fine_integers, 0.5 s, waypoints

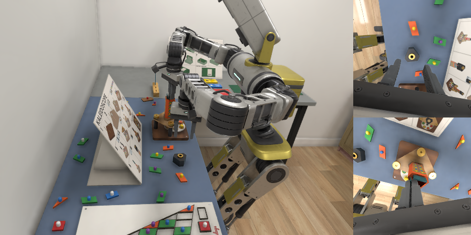R 346 -129 194, 0 0 -100, 50 -87 0, 1. L 320 116 152, 0 0 -100, 98 -22 0, 49. Base. Camera 489 899 675, -15 -86 -49, -99 12 9
34560,-12892,19371,-30358,-8043,2,136,32047,11559,15174,-24522,-19589,-18,4887,0,0,0

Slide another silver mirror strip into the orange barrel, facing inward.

34559,-12879,19393,-30352,-8049,-4,1636,32076,11568,15199,-24522,-19588,-20,4887,-5,-2,-1
